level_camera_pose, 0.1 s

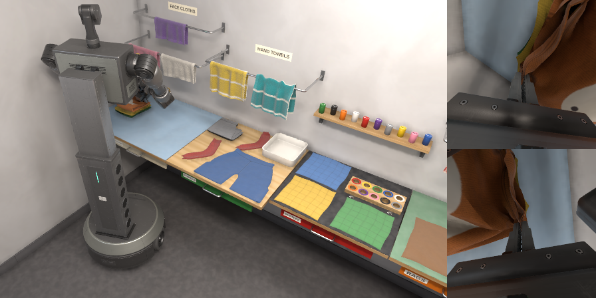R -523 1256 2256, 7 87 49, 52 -46 73, 4. L -635 1253 2340, -3 91 41, -36 38 -85, 5. Base. Camera 2112, 2 60 80, 100 -3 0
R369814814507587549552454573004 L341813835497591541464538415005 B500500500

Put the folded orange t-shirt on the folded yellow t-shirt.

R369814814507587549551454573016 L341813836497591541464537415016
